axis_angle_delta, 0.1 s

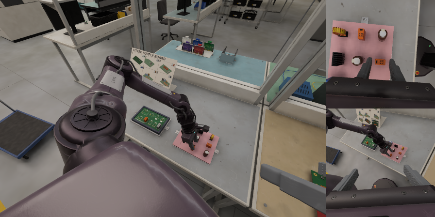R 302 -19 532, 21 64 -74, 83 -52 -22, 110. L 438 221 68, 14 -36 -92, -93 -37 0, 41. Base. Camera 102 63 742, 40 53 -75, 79 -61 0

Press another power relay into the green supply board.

right position: 0.0 0.0 0.0
left position: 0.0 0.0 -1.0; rotation: 0.14 -0.06 0.99 0.1
base: 0.0 0.0 0.0
